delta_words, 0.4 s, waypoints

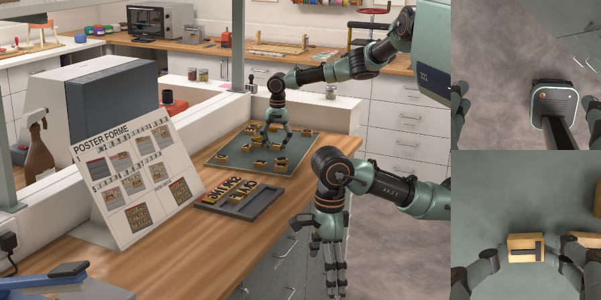R 192 728 1966, 0 100 0, -94 0 33, 39, tips 0 -28 146, 12 28 147, -12 28 147. L 209 653 999, 0 100 0, -16 0 99, 126, tips 0 75 145, 12 -74 147, -12 -74 147. Base. Camera 760, 0 36 93, 100 0 0

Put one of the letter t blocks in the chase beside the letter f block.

R up 8 close 16t500511497i500493498m500492498 L near 1 tipaway 0 B500500500
